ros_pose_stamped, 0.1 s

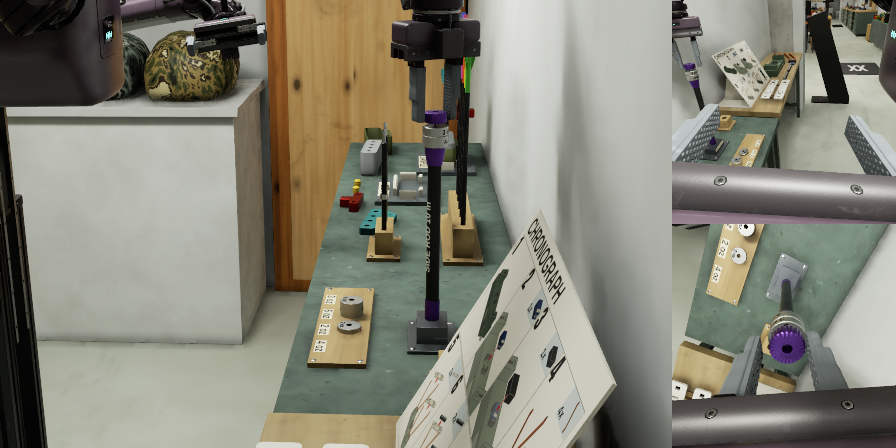R 614 -238 334, -1 0 -100, 91 41 -1, 38. L 296 157 382, 9 -99 -7, -99 -8 -14, 110. Base. Camera 478 -1564 583, 0 96 -29, 100 0 -1
right_pose: {position: {x: 0.6136, y: -0.2380, z: 0.3338}, orientation: {x: -0.544, y: -0.839, z: 0.002, w: 0.003}}
right_gripper: {position: 0.0377}
left_pose: {position: {x: 0.2962, y: 0.1568, z: 0.3821}, orientation: {x: 0.505, y: -0.529, z: 0.535, w: 0.423}}
left_gripper: {position: 0.1100}
base: {forward: 0.0000, left: 0.0000, turn_left: 0.000}

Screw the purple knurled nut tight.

right_pose: {position: {x: 0.6141, y: -0.2377, z: 0.3331}, orientation: {x: -0.545, y: -0.838, z: -0.001, w: 0.001}}
right_gripper: {position: 0.0000}
left_pose: {position: {x: 0.2964, y: 0.1567, z: 0.3822}, orientation: {x: 0.506, y: -0.529, z: 0.535, w: 0.422}}
